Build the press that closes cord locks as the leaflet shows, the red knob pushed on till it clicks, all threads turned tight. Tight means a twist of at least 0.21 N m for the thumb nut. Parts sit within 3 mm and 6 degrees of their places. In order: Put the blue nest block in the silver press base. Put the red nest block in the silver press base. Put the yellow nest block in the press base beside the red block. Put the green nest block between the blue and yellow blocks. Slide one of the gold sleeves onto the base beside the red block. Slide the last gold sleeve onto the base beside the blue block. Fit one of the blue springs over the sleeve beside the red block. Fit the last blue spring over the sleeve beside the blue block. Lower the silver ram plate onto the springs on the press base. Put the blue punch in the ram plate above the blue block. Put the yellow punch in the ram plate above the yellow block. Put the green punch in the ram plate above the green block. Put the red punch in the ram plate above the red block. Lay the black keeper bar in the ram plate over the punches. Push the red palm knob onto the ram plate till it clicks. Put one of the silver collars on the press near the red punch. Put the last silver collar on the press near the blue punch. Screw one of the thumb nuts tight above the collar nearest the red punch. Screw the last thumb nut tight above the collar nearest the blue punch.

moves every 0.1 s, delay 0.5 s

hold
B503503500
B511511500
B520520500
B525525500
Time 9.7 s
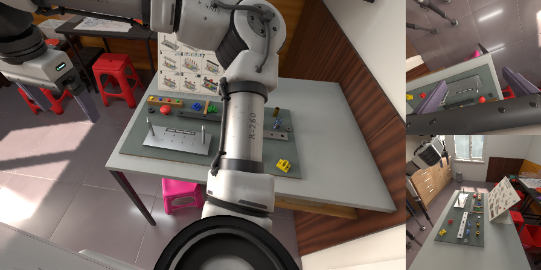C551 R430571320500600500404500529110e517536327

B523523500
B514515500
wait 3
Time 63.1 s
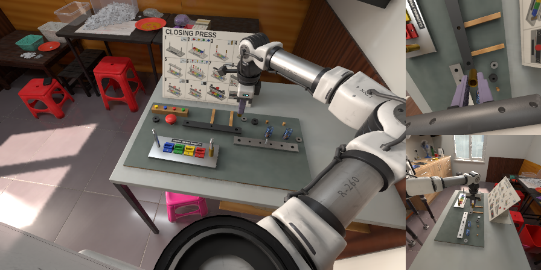C551 R531622376500600500519500598017e577559297

R448485484
R448485484
R447485485
R447485485
R448485484
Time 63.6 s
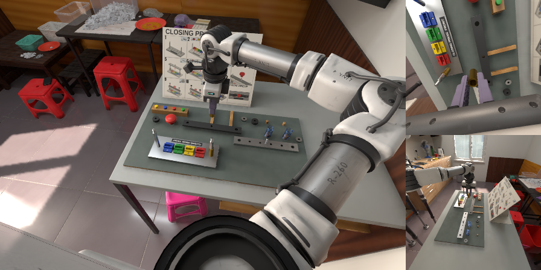C551 R504614368500600500519500598017e571554304

R448486484501500501500
R450490485
R455497486e469503520
R470509491e481518518
R486518496e493522512
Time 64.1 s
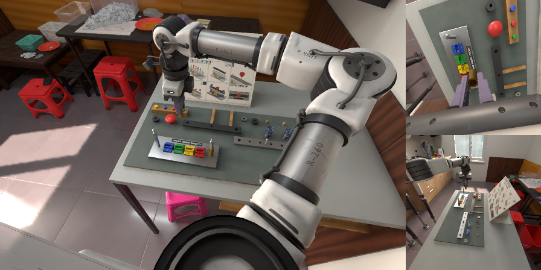C551 R478607360500600499519501598017e558548314

R497515499
hold
R500500500
hold
hold
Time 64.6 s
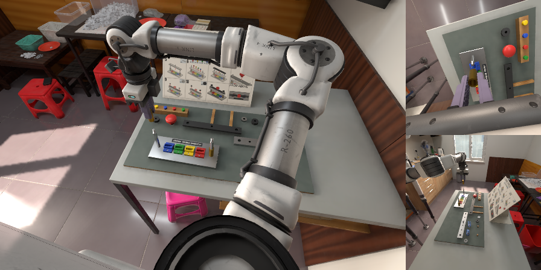C551 R458606353500600500519500598017e544548323

hold
R500507500
R501515500
R501518500
R501516500
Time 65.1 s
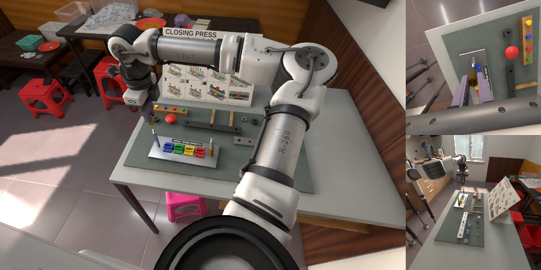C551 R457609353499600500519500598017e544551324

R500515499
R500516500
R500515500
R499512500
hold
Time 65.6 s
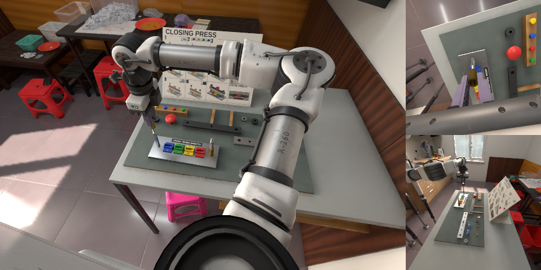C551 R458614353499600500519500598017e544553325

R500502500
hold
hold
R500510500
R500521500
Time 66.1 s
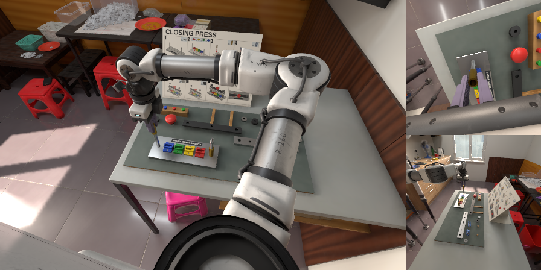C551 R457621353499600500519500598017e544556326

R500532500
R500535501
R500532500
R500525500500500500500
R500518500
R500512500
hold
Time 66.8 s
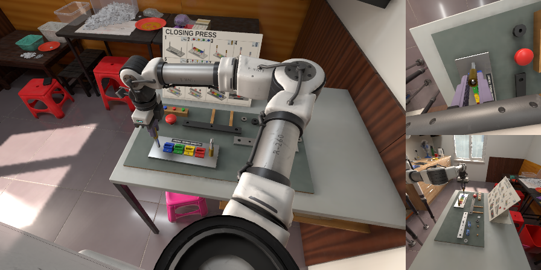C551 R457629353499600500519500598017e544560327

R500501500
R500500500
hold
hold
R500500500500500500510
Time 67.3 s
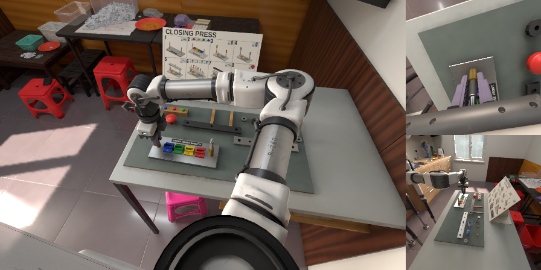C551 R457641353499600500519500598017e543566328

hold
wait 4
R500494500
R500484500
R500473500
R500467500
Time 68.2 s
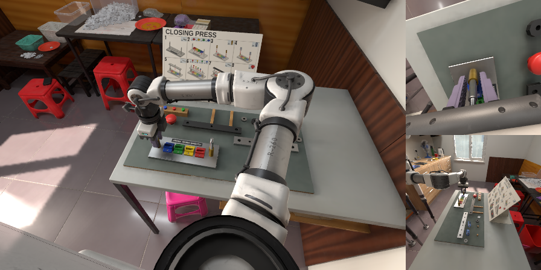C551 R457641353499600500519500598027e543566328

R500465500500500500511
R500465500
R507468501
R518471503
R533481505
R546493507
